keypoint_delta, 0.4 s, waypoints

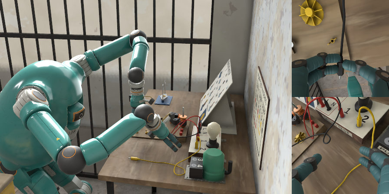R 91 681 1235, 44 74 51, 54 23 -81, 74, tips 0 -46 145, 12 45 146, -12 45 147. L -40 701 1456, 4 100 3, -47 4 -88, 4, tips 0 12 130, 12 -8 131, -12 -10 131. Base. Camera 778, 0 37 93, 100 1 0

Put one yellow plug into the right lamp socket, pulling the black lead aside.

R482483536478551437419538461t500513485i500486484m500487484 L500500500502500504498500496t500485489i500512493m500514492 B500500500
